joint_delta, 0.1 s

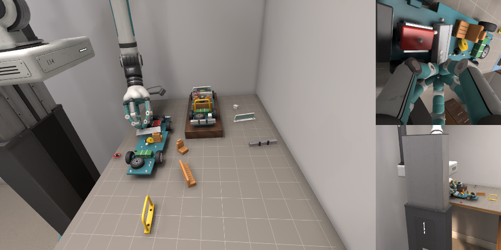R joints -26 49 135 103 -34 56, 354 -9 62, 7 -57 -82, -68 -63 37, 4, tips 0 -11 144, 10 -3 144, 6 8 144, -5 8 144, -9 -3 144. Torso joints 806. Base. Camera 571 -560 406, -6 84 -55, 99 0 -11

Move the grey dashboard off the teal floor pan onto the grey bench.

R502494504502499497496t500508496i487504492m492489492r507490493l513504492 B500500500
